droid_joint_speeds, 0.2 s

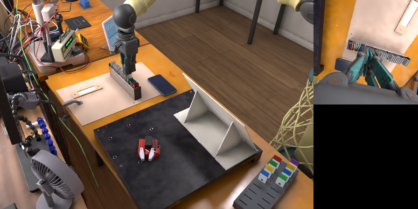R joints 147 76 18 98 -80 -73 15, 630 -662 127, 0 0 -100, -5 -100 0, 0. Torso joints 603. Base. Camera 1157 195 824, -46 -59 -67, -78 62 -1

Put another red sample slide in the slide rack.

[-0.12, -0.03, -0.02, -0.02, 0.01, 0.13, -0.01, 1.00, 0.000, 0.000, 0.000, 0.00]
